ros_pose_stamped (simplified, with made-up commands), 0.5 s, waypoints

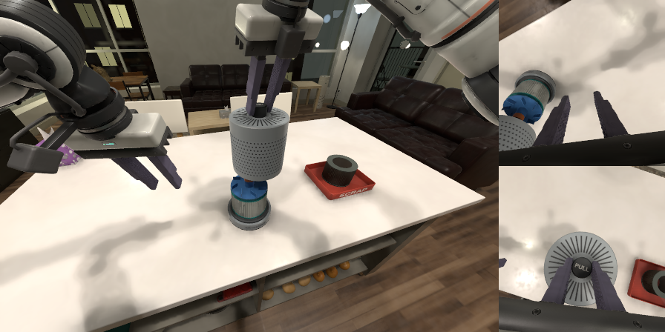R 532 -64 348, 34 13 -93, 37 -93 1, 35. L 438 155 220, 29 -7 -95, 9 100 -5, 44. Base. Head -5 38. Camera 156 -7 474, 78 -7 -62, -9 -100 0
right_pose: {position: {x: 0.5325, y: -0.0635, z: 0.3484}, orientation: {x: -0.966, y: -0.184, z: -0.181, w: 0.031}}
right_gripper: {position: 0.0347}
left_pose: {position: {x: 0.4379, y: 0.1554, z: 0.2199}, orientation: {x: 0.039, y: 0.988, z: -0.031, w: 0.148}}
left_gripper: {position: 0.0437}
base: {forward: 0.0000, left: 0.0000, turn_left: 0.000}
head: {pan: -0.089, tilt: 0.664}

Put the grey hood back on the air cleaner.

right_pose: {position: {x: 0.5075, y: -0.0383, z: 0.3428}, orientation: {x: -0.961, y: -0.205, z: -0.181, w: 0.039}}
right_gripper: {position: 0.0247}
left_pose: {position: {x: 0.4344, y: 0.1668, z: 0.2203}, orientation: {x: 0.039, y: 0.987, z: -0.027, w: 0.154}}
